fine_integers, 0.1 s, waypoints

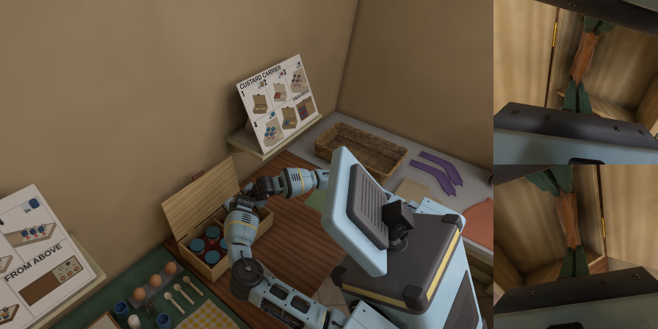R 720 -27 94, 50 0 -86, 86 1 50, 3. L 722 73 97, 51 -14 -85, -86 -1 -51, 3. Base. Camera 82 678 1141, 51 -57 -65, -74 -67 0
72041,-2707,9421,19201,19314,5190,343,72219,7311,9715,-19397,19908,-6816,311,0,0,0

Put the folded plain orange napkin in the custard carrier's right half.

70376,-2700,7993,19720,19862,4406,554,70553,7275,8248,-19730,20163,-6491,535,-19,-15,-1
